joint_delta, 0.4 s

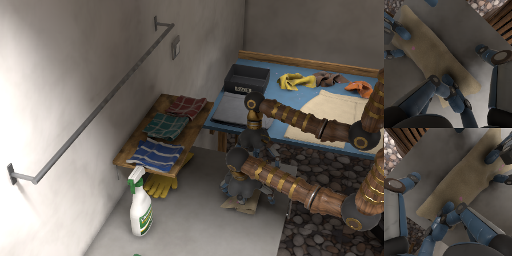R joints -24 3 35 95 14 -107 -7, 520 -241 939, -11 28 -95, 99 0 -12, 140, tips 0 -97 179, -25 0 113, 0 62 179, 8 0 164. L joints -78 10 60 89 13 -91 19, 515 -88 934, -6 -38 -92, -100 0 7, 139, tips 0 97 179, -26 0 113, 0 -62 179, 7 0 164. Torso joints 666. Base. Camera 279 1205 2206, 27 -76 -59, -95 -32 -1

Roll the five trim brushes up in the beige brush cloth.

R496488496510504503508501t500500500i499500501m500500500r500500500 L484483498511515503518501t500500500i500500500m500500500r500500501 B500500500
